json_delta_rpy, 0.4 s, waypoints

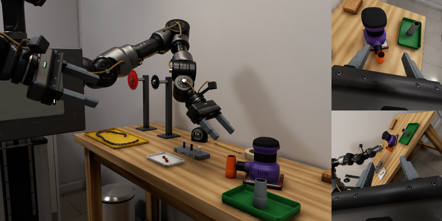R 470 54 1132, 16 92 -36, 68 -36 -64, 60. L 430 508 965, 77 14 -62, 14 -99 -5, 75. Camera 1093 -221 1197, -79 60 -16, 60 80 0

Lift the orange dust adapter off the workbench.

{"right": {"position": {"x": 8.5, "y": 17.5, "z": -8.9}, "rotation": {"roll": -0.6, "pitch": 11.3, "yaw": -2.7}}, "left": {"position": {"x": -7.4, "y": 1.6, "z": -60.5}, "rotation": {"roll": -3.9, "pitch": 8.3, "yaw": 16.3}}}
